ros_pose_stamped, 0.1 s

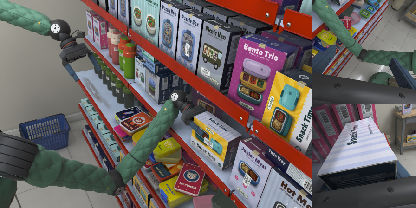R 523 -834 108, -62 -76 -19, -78 63 0, 75. L 494 -310 293, -25 -66 -71, -94 35 0, 110. Camera -437 -847 832, 81 21 -55, 27 -96 4
right_pose: {position: {x: 0.5227, y: -0.8339, z: 0.1076}, orientation: {x: 0.331, y: -0.695, z: 0.275, w: 0.575}}
right_gripper: {position: 0.0748}
left_pose: {position: {x: 0.4938, y: -0.3099, z: 0.2931}, orientation: {x: 0.528, y: -0.758, z: 0.218, w: 0.314}}
left_gripper: {position: 0.1100}

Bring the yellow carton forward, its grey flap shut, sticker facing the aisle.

right_pose: {position: {x: 0.5229, y: -0.8333, z: 0.1064}, orientation: {x: 0.332, y: -0.695, z: 0.275, w: 0.575}}
right_gripper: {position: 0.1048}
left_pose: {position: {x: 0.4939, y: -0.3098, z: 0.2933}, orientation: {x: 0.528, y: -0.758, z: 0.218, w: 0.314}}
